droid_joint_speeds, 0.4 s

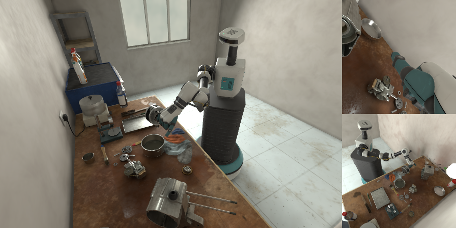R joints 84 -8 52 -35 -92 23, 733 -251 269, 1 -22 -98, 85 -52 13, 0, tips 66 95 80, 23 48 59, 5 46 56, -12 46 59, -25 45 79. Torso joints 203. Camera 1298 -12 786, -77 -29 -56, -33 94 -4

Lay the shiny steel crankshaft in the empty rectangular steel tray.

[0.00, 0.00, 0.00, 0.00, 0.00, 0.00, 1.00, 0.000, 0.000, 0.000, 0.000, 0.000, 0.000, 0.000, 0.000, 0.000, 0.000, 0.000, 0.000, 0.000, 0.000, 0.000, -0.001]
